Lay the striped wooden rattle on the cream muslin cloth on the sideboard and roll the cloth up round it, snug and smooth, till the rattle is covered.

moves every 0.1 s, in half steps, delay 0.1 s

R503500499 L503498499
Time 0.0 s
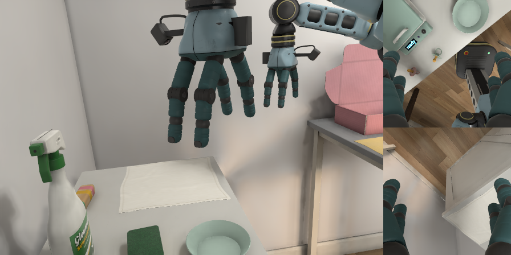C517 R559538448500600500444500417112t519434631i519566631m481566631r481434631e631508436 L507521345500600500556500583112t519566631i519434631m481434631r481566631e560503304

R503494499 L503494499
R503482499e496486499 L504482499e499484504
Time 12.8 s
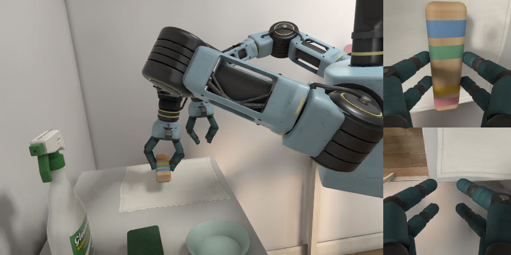C517 R504577486500600500401500489023t519480631i519519631m481519631r481481631e576502502 L473582447479598497403479489035t519525630i519473631m481474631r481525630e494505375

L503536499
L501520498
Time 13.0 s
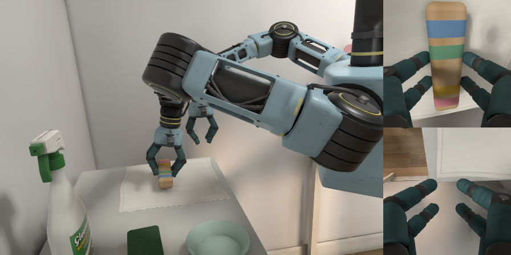C517 R503577486500600500401500489023t519480631i519519631m481519631r481481631e576502502 L474587447480598497403480489035t519525630i519473631m481474631r481525630e494507376

hold
hold
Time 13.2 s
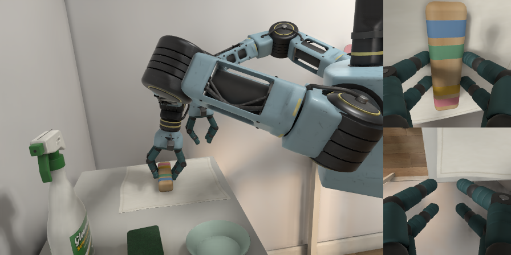C517 R504577486500600500401500489023t519480631i519519631m481519631r481481631e576502502 L474588447480598497403480489035t519525630i519473631m481474631r481525630e494508376

L503498499
hold
Lt500493498i500514496m500513496r500488497
Lt500498499i500505499m500505499r500496499
Lt500501500i500499500m500499500r500501500
Lt500503500i500497500m500497500r500503500
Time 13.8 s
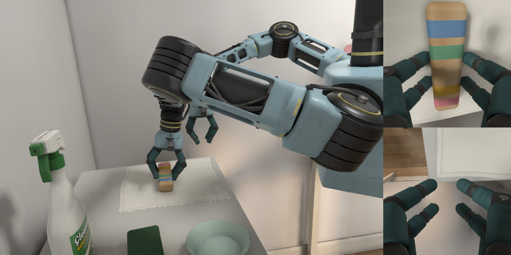C517 R504577486500600500401500489023t519480631i519519631m481519631r481481631e576502502 L474588447480598497403480489037t519526630i519473631m481473631r481526630e493508376

Lt500504500i500495500m500495500r500504500
hold
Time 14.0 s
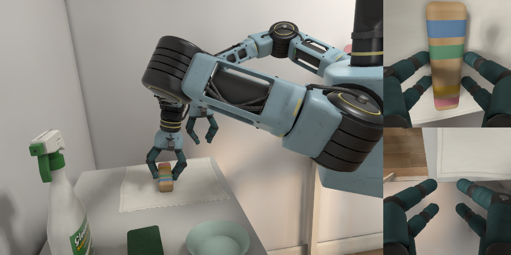C517 R504577486500600500401500489023t519480631i519519631m481519631r481481631e576502502 L474588447480598497403480489041t519528630i519471631m481471631r481528630e493508376

Lt500503500i500498500m500498500
Li500499500m500499500r500502500
L501496498e503494503
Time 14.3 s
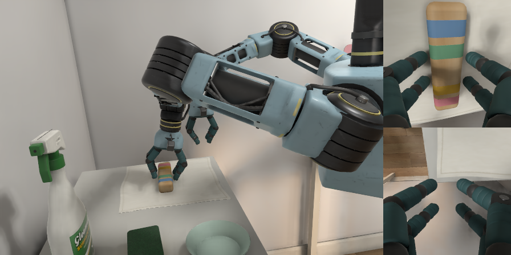C517 R504577486500600500401500489023t519480631i519519631m481519631r481481631e576502502 L474588447480598497403480489046t519530630i519468631m481469631r481530630e493508376

L501476498t500501501r500502501
L503454497
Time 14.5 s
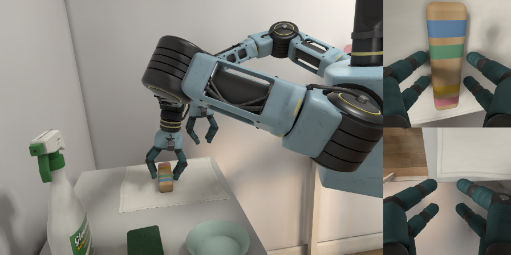C517 R504577486500600500401500489023t519480631i519519631m481519631r481481631e576502502 L474588447480598497403480489047t519531630i519468631m481469631r481531630e494508376

L519436487501500498500m500499500
L541432474500500494500
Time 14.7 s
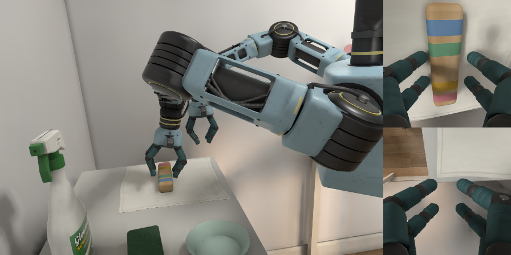C517 R504577486500600500401500489023t519480631i519519631m481519631r481481631e576502502 L474585447480598497403480489048t519532631i519468631m481469631r481532631e494506376

R503502492 L566452455501500490500
R501506485 L588480439501500484500
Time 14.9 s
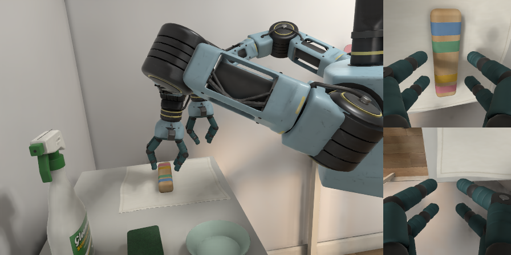C517 R504577486500600500401500489023t519480631i519519631m481519631r481481631e576502502 L476579445481598498403481489048t519532631i519468631m481468631r481533631e495503373

R499510478 L602502431502500482500
R498512474 L607510429503500480500
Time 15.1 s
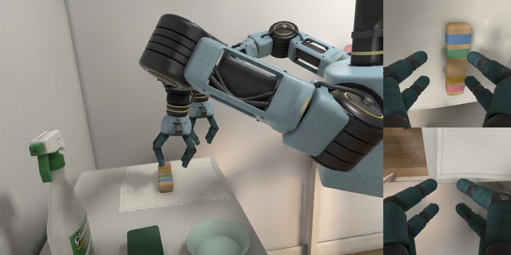C517 R504578485500600500401500489023t519480631i519519631m481519631r481481631e575502502 L483576440484599499402484488048t519532631i519468631m481468631r481533631e495500367

R499512472 L606510430500500481500e501492441
R499512472499498502500 L599512432500500481500
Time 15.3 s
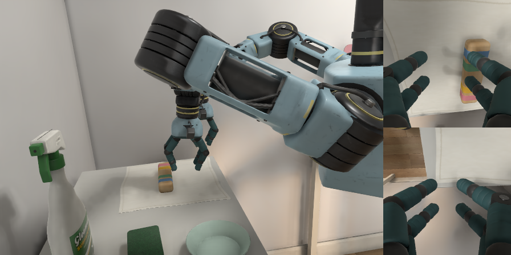C517 R503579483500600500401500489023t519480631i519519631m481519631r481481631e574502501 L493577434490599500401490488048t519532631i519468631m481468631r481533631e494499361

R498510476 L579516447499500485500
R498508480 L557520462499500489500
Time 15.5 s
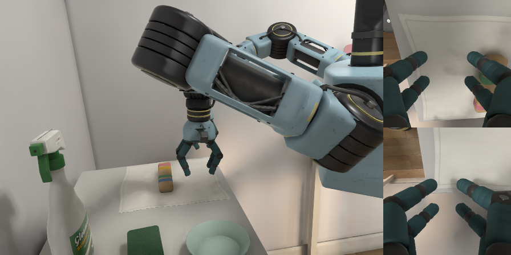C517 R503580480500600500401500489023t519480631i519519631m481519631r481481631e574502500 L501578428495600500401495489048t519532631i519468631m481468631r481533631e495498356

R500506487 L532516479500500494500
hold
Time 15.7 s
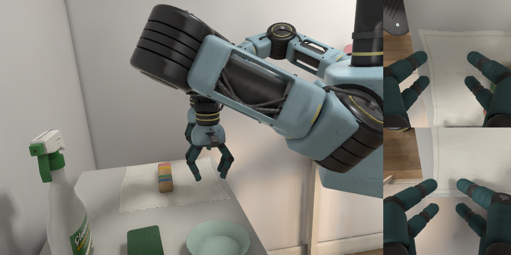C517 R503581478500600500401500488023t519480631i519519631m481519631r481481631e573503500 L507580424498600500401498489048t519532631i519468631m481468631r481532631e494499354

L508502496
hold
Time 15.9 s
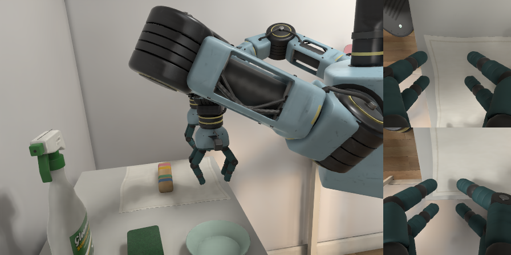C517 R502581478500600500401500488023t519480631i519519631m481519631r481481631e573503499 L508581423499600500401499489048t519532631i519468631m481468631r481533631e494499353

hold
R503506499 L503508499t500494500i500506500m500506500r500494500
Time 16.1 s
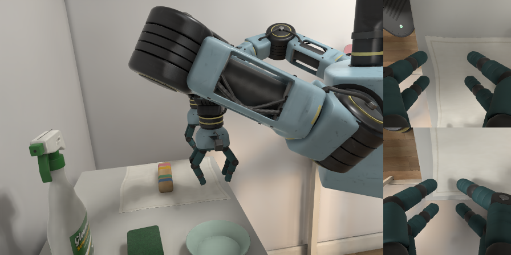C517 R503581478500600500401500488023t519480631i519519631m481519631r481481631e573503499 L509581423500600500401500488048t519532631i519468631m481468631r481533631e494499353

R503516499 L503516499t500498500i500502500m500502500r500498500
R504522499 L504522499t500494499i500509499m500509499r500491498
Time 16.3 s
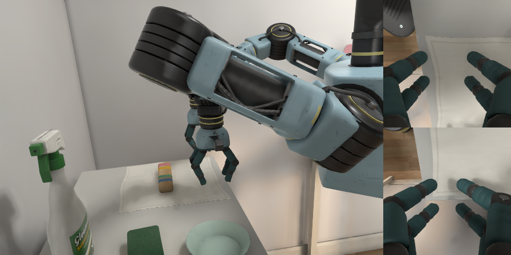C517 R503582478500600500401500488023t519480631i519519631m481519631r481481631e573503499 L509581423500600500401500488045t519531631i519469631m481469631r481531631e494499353

R504524499 L504524499t500495500i500505500m500504500r500495500
R504524499 L504524499t500495500m500504500r500495500
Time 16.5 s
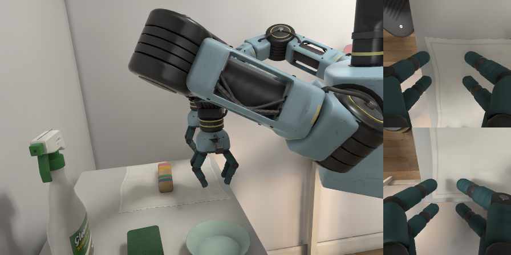C517 R503584478500600500401500489023t519480631i519519631m481519631r481481631e572504500 L509583423500600500401500488040t519528631i519472631m481472631r481528631e494500354

R504524499 L505524498t500496501i500504501m500503501r500496501
R503522499 L505522498t500497500m500504500
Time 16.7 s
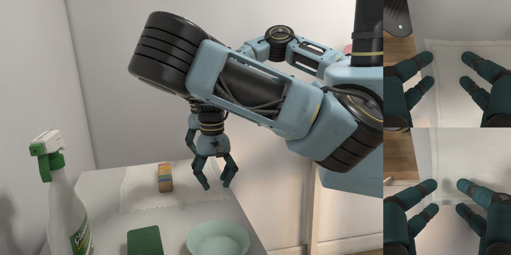C517 R503586478500600500401500488023t519480631i519519631m481519631r481481631e572505500 L509586423500600500401500488033t519524631i519476631m481475630r481525631e493501354

R503520499e493524508 L505520498t500495499i500507499m500506499r500493499
R503518499 L504518499t500499500i500501500m500502500r500499500
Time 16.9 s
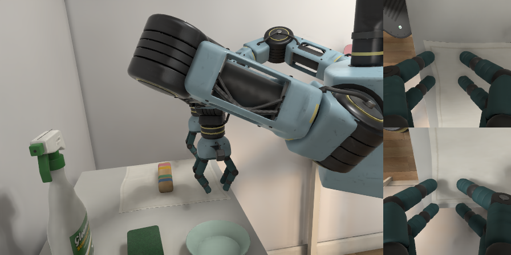C517 R503588478500600500401500488023t519480631i519519631m481519631r481481631e571506500 L509588423500600500401500488029t519522631i519478631m481477631r481523631e493501355

R503516499 L502516501
R503514499500500500500 L502514501
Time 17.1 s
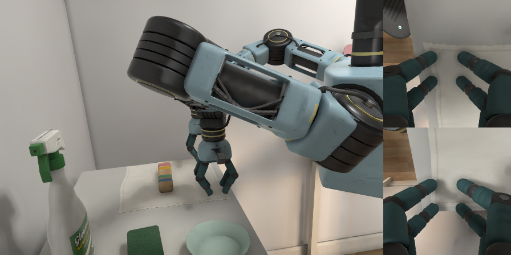C517 R503590477500600500401500488023t519480631i519519631m481519631r481481631e571508501 L510589423500600500401500488024t519520631i519480631m481479630r481520631e493502356

R503512499 L501510498r500501500
L503506499
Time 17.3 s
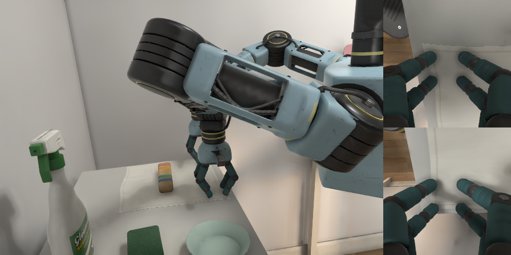C517 R503591477500600500401500488023t519480631i519519631m481519631r481481631e571509501 L510591423500600500401500488026t519521631i519479631m481479631r481521631e492503356

hold
hold
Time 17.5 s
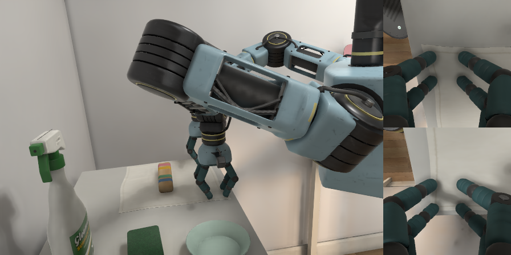C517 R503592477500600500401500488023t519481631i519519631m481519631r481481631e571509501 L510592423500600500401500488026t519521631i519479631m481479631r481521631e492503356

hold
R500502500t500505500i500495500m500495500r500505500 L498502499t500494500i500505500m500504500r500495500
R496502499 L494502498
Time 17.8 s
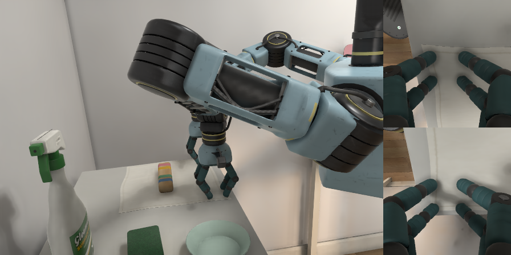C517 R503592477500600500401500488023t519481631i519519631m481519631r481481631e571509501 L510592423500600500401500488026t519521631i519479631m481479631r481521631e492503357

R494504500t500505500i500495500m500495500 L492502497t500494500i500505500m500504500r500495500
R494504500t500505500i500495500m500495500r500505500 L492502497t500495500i500505500m500504500r500495500
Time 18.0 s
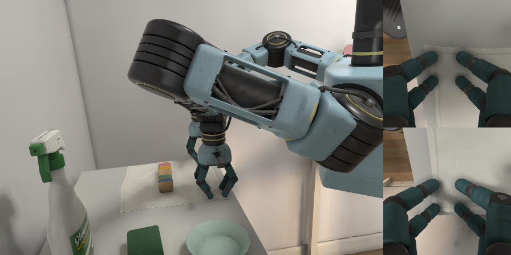C517 R503592477500600500401500488016t519484631i519517631m481516631r481484631e570509501 L509592423500600500401500488019t519517631i519482631m481481631r481518631e492503356

R494502500t500504500i500495500m500496500 L492502499t500495500i500505500m500504500r500495500
R494502498t500504500i500495500m500496500r500504500 L490502499t500495500i500505500m500504500r500495500
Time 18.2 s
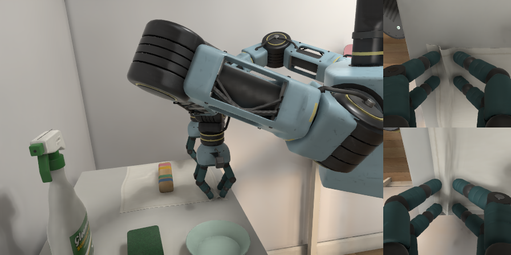C517 R502592477500600500401500488011t519487631i519514631m481514631r481486631e570510501 L509592423500600500401500489013t518514631i519485631m481483631r481516631e492503356

R494502498t500504500i500495500m500496500r500504500 L490502499t500495500i500505500m500504500r500495500
R494502498t500504500i500495500m500496500r500504500 L492502497t500495500i500505500m500504500r500495500
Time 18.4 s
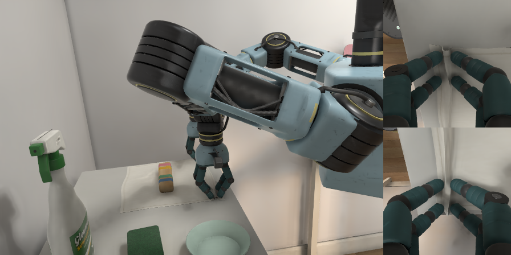C517 R501592477500600500401500488006t519489631i519511631m481511631r481489631e569510500 L508592423500600500401500489007t519511631i519488631m481486631r481513631e492503356

Rt500505500i500495500m500496500r500504500 L494502498t500495500i500506500m500504500r500495500
R496500499t500500499i500494499m500496500r500504500 L496500499t500494499i500501499m500504500r500495500
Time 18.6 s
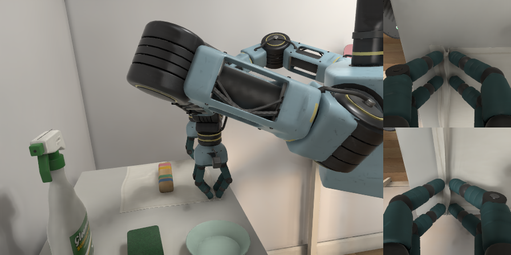C517 R501591477500600500401500488004t519490631i519510631m481509631r481491631e569510500 L507591423500600500401500488006t519509632i519487632m481488631r481510631e492503355

R492486499t500498500i500494500m500495500r500505500 L492486497t500499499m500504500r500495500
R486468497m500495500 L486470497m500504500r500495500
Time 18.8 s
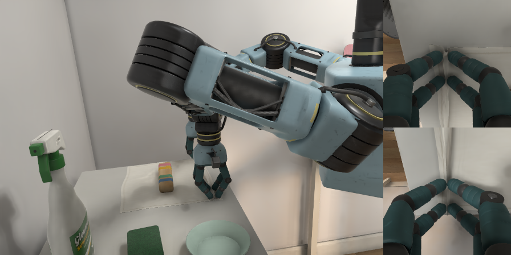C517 R500591477500600500401500488000t519491631i519508632m481508631r481492631e569510500 L507591423500600500401500488005t519508632i519487633m481490631r481507631e492504355

R484454497i500494500m500493500r500507500 L482454496m500505500r500494500
R484450497i500495499m500492499r500508499 L484452497500500500500m500506499r500494499
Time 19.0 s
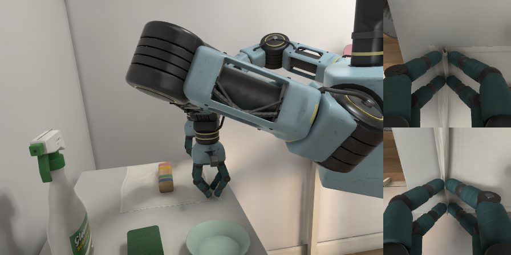C517 R499590477500600500401500488000t519489631i519505632m481508632r481492632e568510499 L505590422500600500401500488006t518509632i519486632m481490632r481506632e492503354

R491466497t500506498i500491496m500490495r500510495 L491466497m500507499
Rt500515493i500480488m500477487r500523487 Lt500498499i500503499m500505498
